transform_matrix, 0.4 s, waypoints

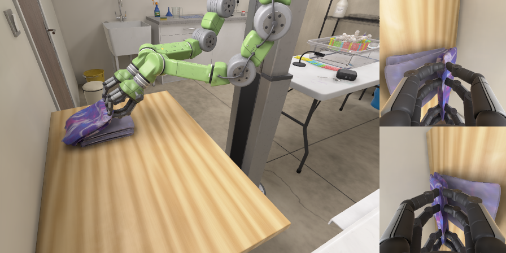R 592 -64 113, 77 10 -63, -63 -8 -77, 2, tips 19 -11 145, 18 6 143, -18 8 143, -18 -11 145. L 578 55 111, 77 10 -63, 63 8 77, 1, tips 18 11 145, 18 -6 143, -18 -7 143, -18 10 145. Base. Camera 523 797 518, -27 -78 -57, -95 32 1
right matrix: 0.128 -0.627 0.768 0.592 -0.992 -0.080 0.100 -0.064 -0.001 -0.775 -0.632 0.113; gripper: 0.002; thumb: 0.019 -0.011 0.145; index: 0.018 0.006 0.143; middle: -0.018 0.008 0.143; ring: -0.018 -0.011 0.145
left matrix: -0.125 0.629 0.767 0.578 0.992 0.079 0.097 0.055 0.000 0.773 -0.634 0.111; gripper: 0.001; thumb: 0.018 0.011 0.145; index: 0.018 -0.006 0.143; middle: -0.018 -0.007 0.143; ring: -0.018 0.010 0.145
base: 0.000 0.000 0.000

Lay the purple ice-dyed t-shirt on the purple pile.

right matrix: 0.126 -0.588 0.799 0.576 -0.992 -0.072 0.104 -0.066 -0.003 -0.805 -0.593 0.091; gripper: 0.000; thumb: 0.018 0.012 0.132; index: 0.018 -0.022 0.124; middle: -0.018 -0.023 0.124; ring: -0.018 0.024 0.123
left matrix: -0.125 0.592 0.796 0.561 0.992 0.077 0.099 0.052 -0.003 0.802 -0.597 0.090; gripper: 0.000; thumb: 0.019 -0.013 0.132; index: 0.018 0.023 0.124; middle: -0.018 0.023 0.124; ring: -0.018 -0.023 0.124
